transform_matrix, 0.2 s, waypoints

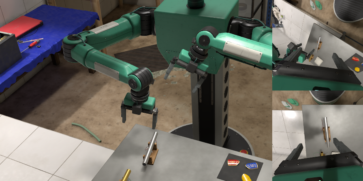R 570 -50 162, 3 -12 -99, -17 98 -13, 110. L 436 77 289, 25 -43 -87, -20 86 -48, 110. Camera 1621 599 1210, -69 -42 -59, -45 89 -11
right matrix: -0.984 -0.172 0.035 0.570 -0.175 0.977 -0.125 -0.050 -0.012 -0.129 -0.992 0.162; gripper: 0.110
left matrix: -0.948 -0.198 0.248 0.436 -0.291 0.856 -0.427 0.077 -0.128 -0.477 -0.870 0.289; gripper: 0.110

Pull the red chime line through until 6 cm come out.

right matrix: -0.985 -0.174 0.022 0.568 -0.175 0.979 -0.103 -0.056 -0.003 -0.105 -0.994 0.171
left matrix: -0.948 -0.198 0.248 0.436 -0.291 0.857 -0.426 0.077 -0.128 -0.476 -0.870 0.289
